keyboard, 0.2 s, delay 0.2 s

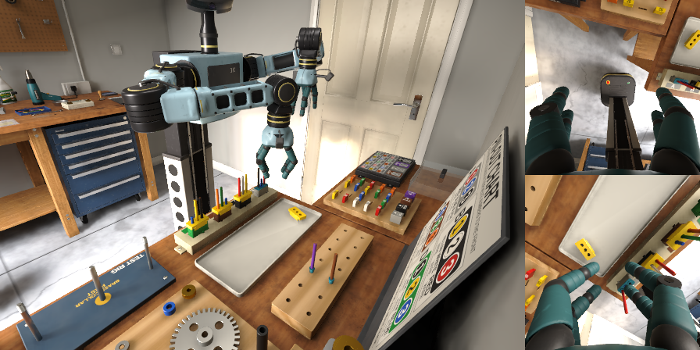R 42 332 676, -2 100 0, -100 -2 -1, 33, tips 19 -25 131, 19 24 131, -19 24 131, -19 -25 132. L 152 221 963, 0 100 0, -48 0 -88, 112, tips 19 66 131, 19 -66 131, -19 -66 131, -19 66 131. Base. Camera 482, 1 46 89, 100 -2 0

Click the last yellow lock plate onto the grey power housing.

R> d15 f37 s3 q6
